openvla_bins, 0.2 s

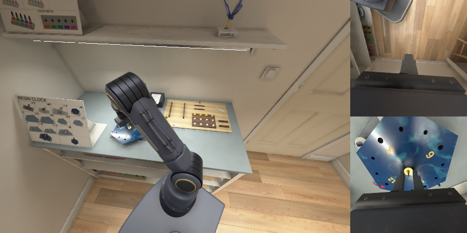R -312 65 782, -13 57 81, -64 57 -51, 19. L -386 487 150, -1 66 75, -13 75 -65, 0. Base. Head -54 49. Camera 687, 0 -66 -75

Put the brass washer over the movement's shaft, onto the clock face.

128 131 132 128 128 128 0 128 128 128 128 128 128 0 128 128 128 128 128
